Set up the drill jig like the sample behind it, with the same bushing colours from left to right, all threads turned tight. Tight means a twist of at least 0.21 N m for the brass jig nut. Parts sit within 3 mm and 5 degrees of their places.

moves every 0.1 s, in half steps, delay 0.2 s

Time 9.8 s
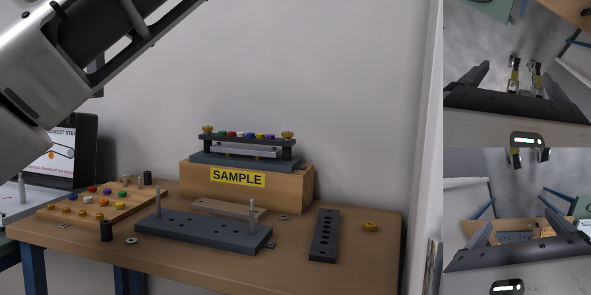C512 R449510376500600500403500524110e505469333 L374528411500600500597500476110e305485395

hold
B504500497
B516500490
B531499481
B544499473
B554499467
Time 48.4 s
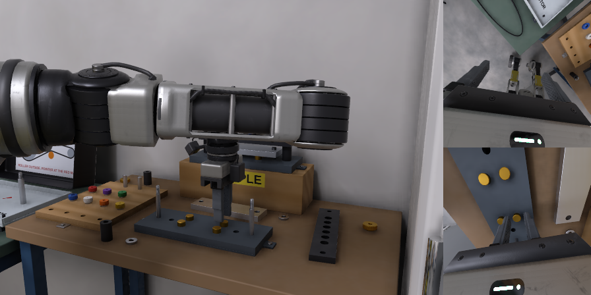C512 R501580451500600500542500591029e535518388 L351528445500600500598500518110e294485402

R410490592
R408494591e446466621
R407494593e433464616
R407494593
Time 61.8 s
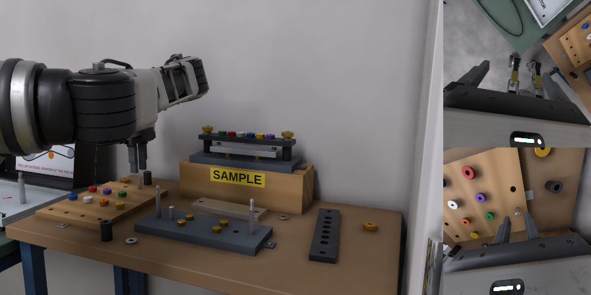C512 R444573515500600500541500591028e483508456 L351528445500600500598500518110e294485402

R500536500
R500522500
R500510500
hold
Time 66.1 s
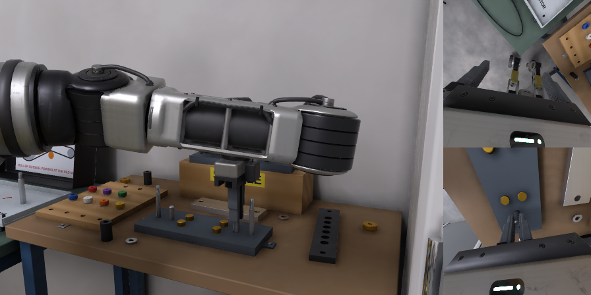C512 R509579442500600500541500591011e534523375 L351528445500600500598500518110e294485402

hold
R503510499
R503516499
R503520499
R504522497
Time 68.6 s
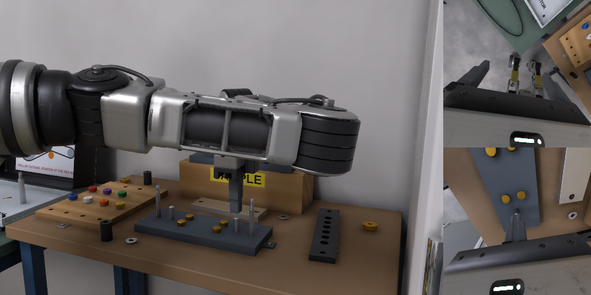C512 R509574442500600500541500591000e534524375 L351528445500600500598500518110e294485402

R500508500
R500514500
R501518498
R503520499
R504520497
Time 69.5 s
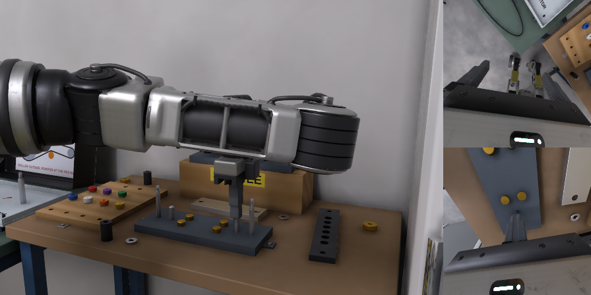C512 R509577442500600501541499591000e534523374 L350528445500600500598500518110e294485402

R506532497
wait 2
R503512499e499508502
R501494503
R498484515
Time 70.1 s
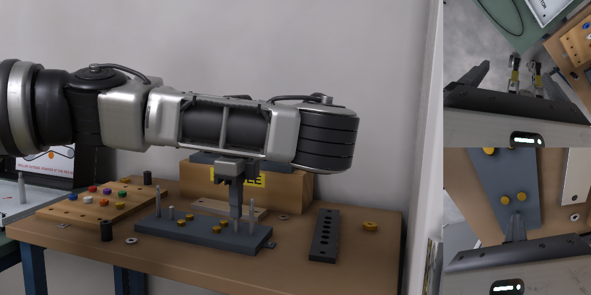C512 R509577442500600502541499591000e534523374 L350528445500600500598500518110e294485402

R494478531500500500540
R489490558500502500540
R488506583500504500540
R486516595500506500540
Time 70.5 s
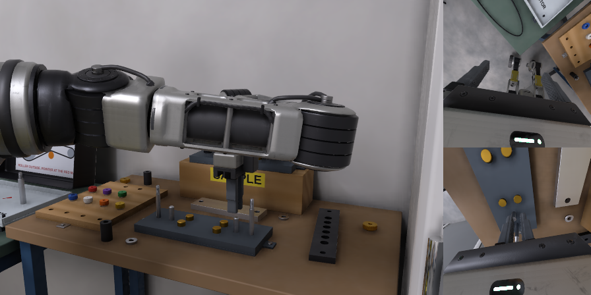C512 R508574447500600500542500591031e535523378 L351528445500600500598500518110e294485402

R486520595501508498527
R485520592503506499500
R486522584502504501500
R490522563
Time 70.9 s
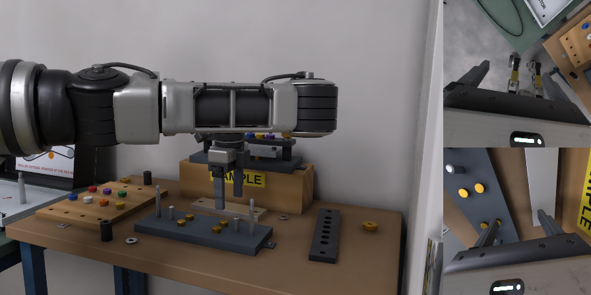C512 R506578466501600500546500589082e534516398 L351528445500600500598500518110e294485402

R494520540
R498512520
hold
hold
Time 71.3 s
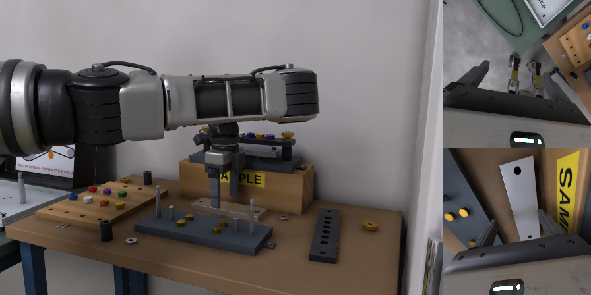C512 R504582478500600500547500588082e530513412 L351528445500600500598500518110e294485402

hold
R503506506506502497500
R506512510509502496500
R505518507506500497500
R503522504
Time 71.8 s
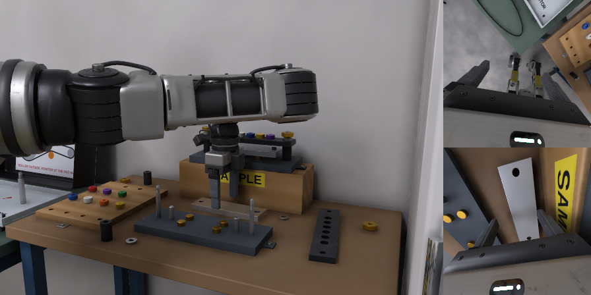C512 R504583479501600502547498588082e530513413 L351528445500600500598500518110e294485402

R502522501
R500520500e494496506
R497516496495500502500
R495510493491500504460
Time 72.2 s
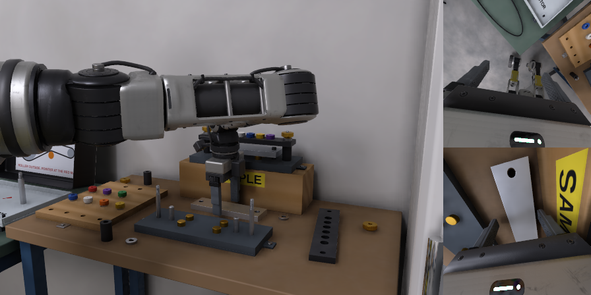C512 R505587480502600505547495588082e530513413 L351528445500600500598500518110e294485402

R496506491494500503460
R497504494496500503460
R499502497499500502490
R501502498500500500490
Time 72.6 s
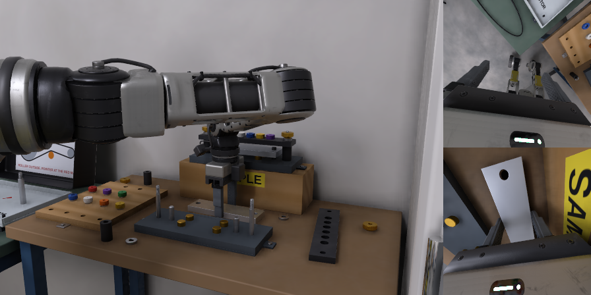C512 R504589479501600501547499588056e529513415 L351528445500600500598500518110e294485402

R501502498500500500490
hold
hold
hold
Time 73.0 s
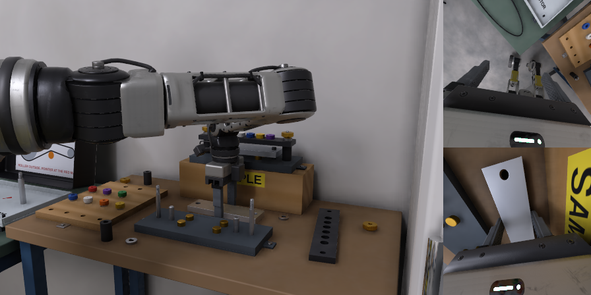C512 R504589479500600501547499588056e529513415 L351528445500600500598500518110e294485402

R500502500
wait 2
R497494496
R497484494
R495466493
R493452487
R484442466
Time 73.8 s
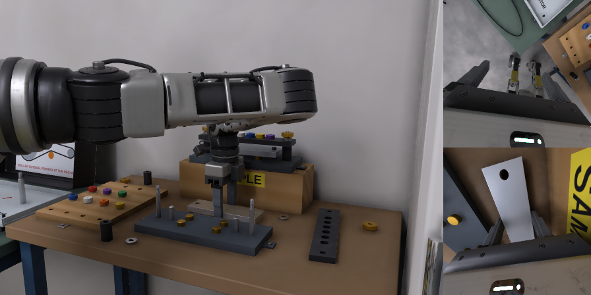C512 R504588478500600500547500588056e530513414 L351528445500600500598500518110e294485402

R476444441500498500500
R468456423500494500500
R462470415499492502500e512520441
R464480416499492502500e509524443
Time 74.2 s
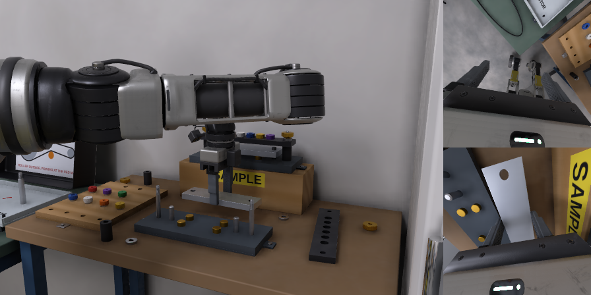C512 R501578471501600501547499588056e532513407 L351528445500600500598500518110e294485402

R467486424498494499500e507522451
R476500448
R488512473
R497512489499500502500
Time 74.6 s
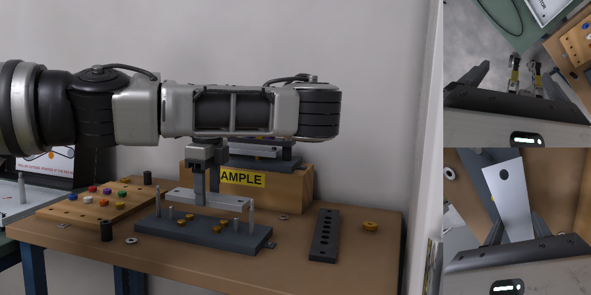C512 R494573455500600501543499591056e535517395 L351528445500600500598500518110e294485402

hold
R498498499
hold
hold
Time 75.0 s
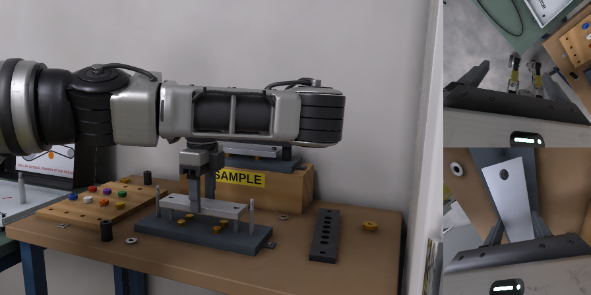C512 R492575450500600500542500591056e535518392 L351528445500600500598500518110e294485402

R499500502
R499504502
R500506500
R500508500
R500508500
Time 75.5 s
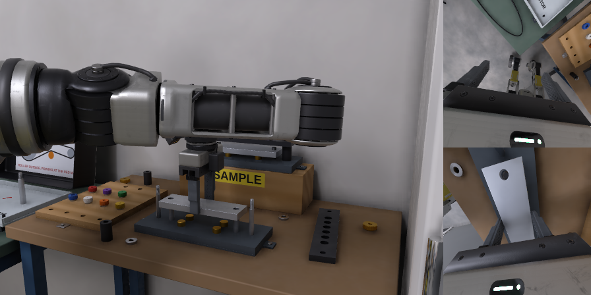C512 R492576450500600500542500591056e535518393 L351528445500600500598500518110e294485402

R500510500
R500510500
R500510500
R500508500
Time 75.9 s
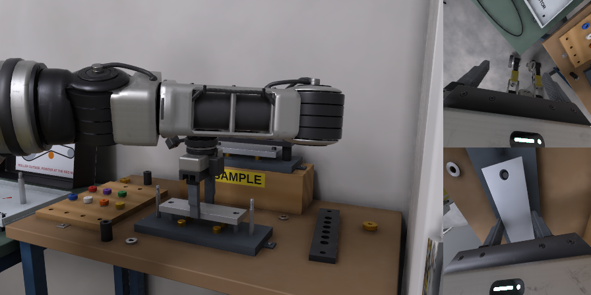C512 R492578450500600500542500591056e535518393 L351528445500600500598500518110e294485402

R498508499
R498508499
R500510500
R500508500
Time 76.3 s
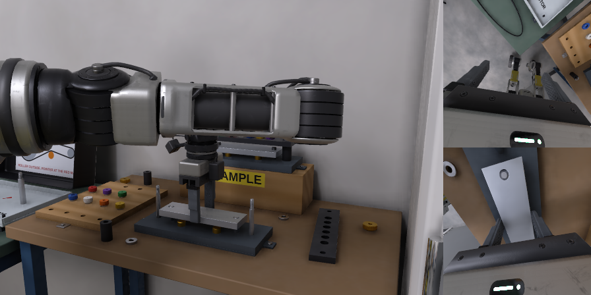C512 R492581450500600500542500591056e535518393 L351528445500600500598500518110e294485402

R500504500
hold
hold
R500502500500500500512
hold
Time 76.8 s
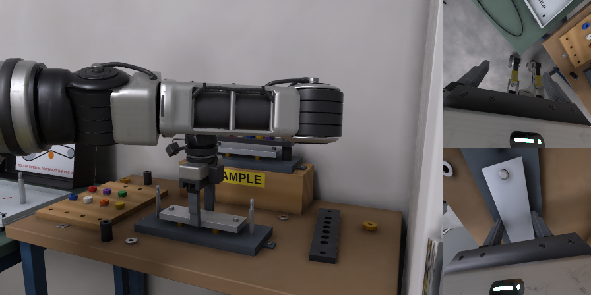C512 R492582450500600500542500591056e535518393 L351528445500600500598500518110e294485402

hold
hold
R499488502
R496468507
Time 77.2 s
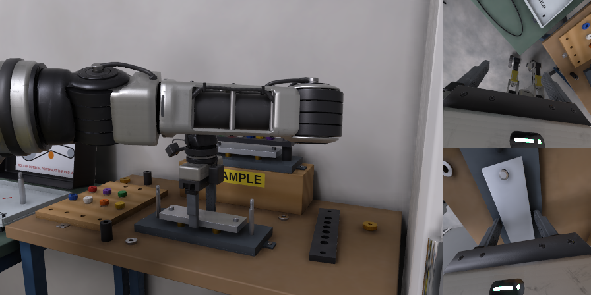C512 R492582450500600501542499591068e535518393 L351528445500600500598500518110e294485402

R491446525500502500500
R486434550500508500500
R481430567500510500500
R478432572500512500500
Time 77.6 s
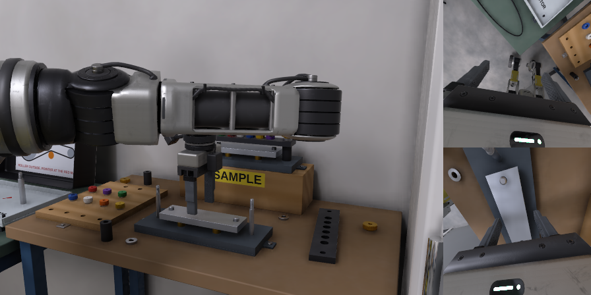C512 R491576452500600501542499591068e535517395 L351528445500600500598500518110e294485402

R478444564500510500500
R484464550
R491482532
R497492514
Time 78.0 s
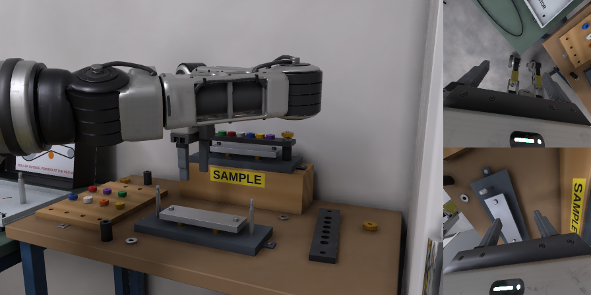C512 R486561468500600500550500587068e531510410 L351528445500600500598500518110e294485402

hold
hold
hold
B504500505
B515500517
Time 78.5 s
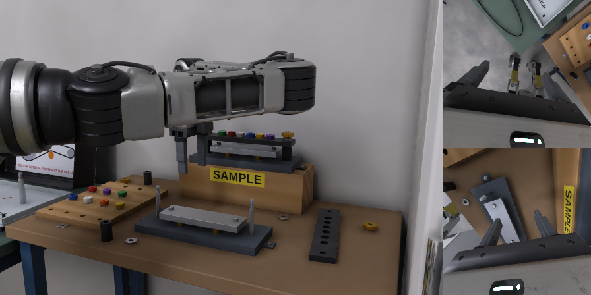C512 R485560471500600500550500587068e529509414 L351528445500600500598500518110e294485402

R499502502 B528501530
B531501533
R496502503 B522500523
hold
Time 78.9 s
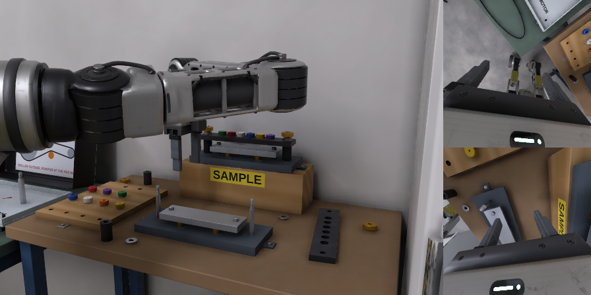C512 R479560479500600501546499589068e526509425 L346527448500600500597500523110e291485403

R506498494
hold
R499500502
hold
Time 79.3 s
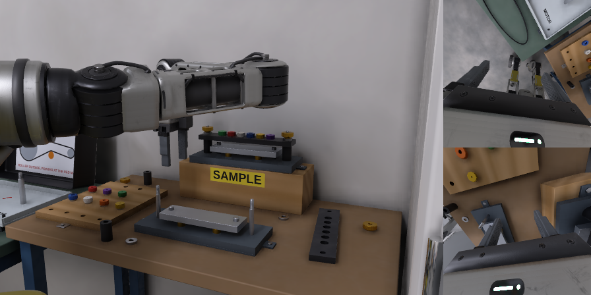C512 R473560488500600500542500591068e522509435 L342528451500600500596500527110e289485404

hold
hold
R489500519500500500474
R477500542
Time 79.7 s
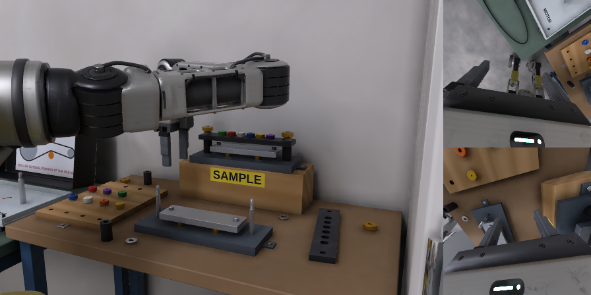C512 R473560488500600501542500591068e522509435 L342528451500600500596500527110e289485403

R460510572
R449524593
R442532605
R443534608500498500500e412492584
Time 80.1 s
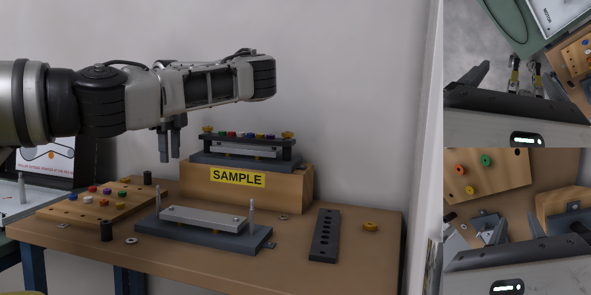C512 R467561499500600500542500591042e517506443 L342528451500600500596500527110e289485403

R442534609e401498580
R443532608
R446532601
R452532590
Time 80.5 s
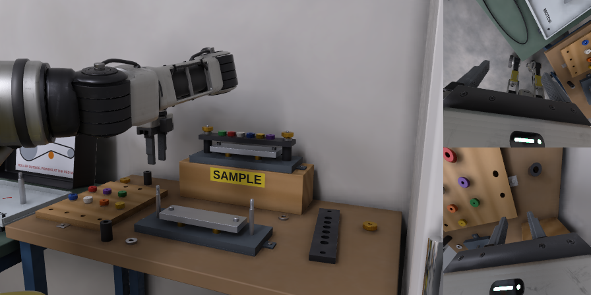C512 R455568522500600499541501591042e498505461 L342528451500600500596500527110e289485403

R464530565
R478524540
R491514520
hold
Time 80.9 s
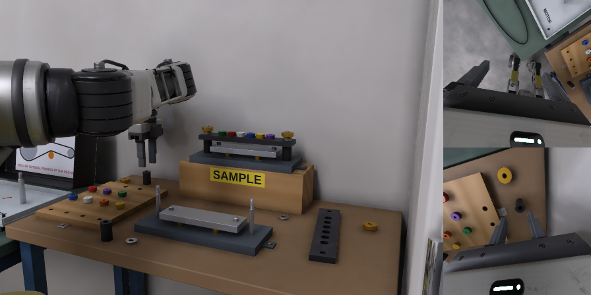C512 R446575538500600499541501591042e476510472 L341528451500600500596500527110e289485403

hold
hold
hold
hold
